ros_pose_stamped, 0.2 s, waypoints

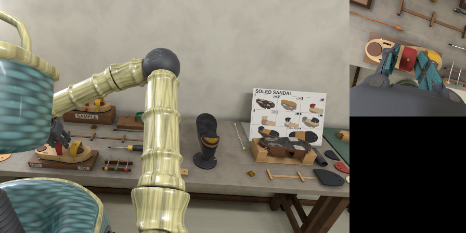R 663 199 119, 43 -2 -90, -7 -100 -1, 46. Base. Camera -153 -215 787, 84 -9 -53, -6 -100 7
pose: {position: {x: 0.6632, y: 0.1988, z: 0.1188}, orientation: {x: 0.975, y: -0.035, z: 0.220, w: 0.000}}
gripper: {position: 0.0465}
base: {forward: 0.0000, left: 0.0000, turn_left: 0.000}

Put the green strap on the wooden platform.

pose: {position: {x: 0.6533, y: 0.1994, z: 0.1488}, orientation: {x: 0.975, y: -0.035, z: 0.220, w: 0.000}}
base: {forward: 0.0002, left: 0.0000, turn_left: -0.001}
